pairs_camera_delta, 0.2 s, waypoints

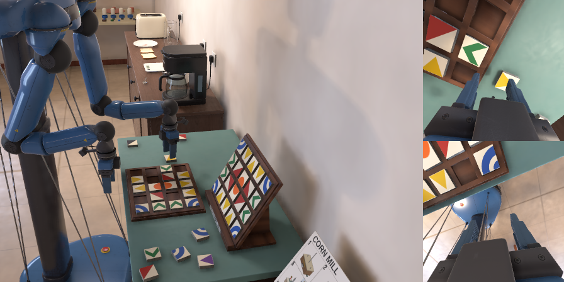R -383 162 1587, -4 87 49, 4 49 -87, 66. L -191 52 1930, -5 88 48, -52 -43 74, 55. Base. Camera 1059, 4 -87 -49

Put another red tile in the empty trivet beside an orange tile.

R: position x=+0 y=+0 z=+0 | L: position x=+8 y=-24 z=+42 rotation rx=+1.0 ry=-11.3 rz=-6.5 grip=+11 | base forward=+0 left=+0 turn_left=+0.0
